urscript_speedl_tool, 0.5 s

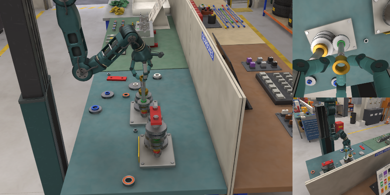R -41 673 1362, 0 100 0, -69 0 -72, 25, tips 0 -21 151, 18 10 152, -18 11 152. Base. Camera 914, -2 50 87, 100 4 0

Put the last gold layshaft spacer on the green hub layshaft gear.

speedl(in_tool([0.000, 0.001, 0.097, -0.01, 0.00, 0.00]), a=5)
rq_move(237)
set_thumb([0.000, 0.000, 0.000])
set_index([0.000, 0.000, 0.000])
set_middle([0.000, 0.000, 0.000])
set_base([0.000, 0.000, 0.000])
